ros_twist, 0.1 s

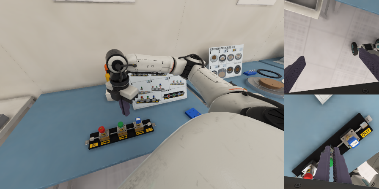R 408 -190 992, 0 0 -100, -97 -26 0, 8. L 329 501 1210, 0 0 -100, 0 -100 0, 128. Base. Head -41 41. Camera 133 -56 1370, 56 -50 -66, -66 -75 0

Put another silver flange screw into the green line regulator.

right_twist: {linear: {x: -0.018, y: 0.057, z: -0.049}, angular: {x: 0.00, y: 0.00, z: 0.00}}
right_gripper: {position: 0.005}
left_twist: {linear: {x: 0.000, y: 0.000, z: 0.000}, angular: {x: 0.00, y: 0.00, z: 0.00}}
left_gripper: {position: 0.128}
cmd_vel: {linear: {x: 0.000, y: 0.000}, angular: {z: 0.00}}
head: {pan: 0.00, tilt: 0.00}
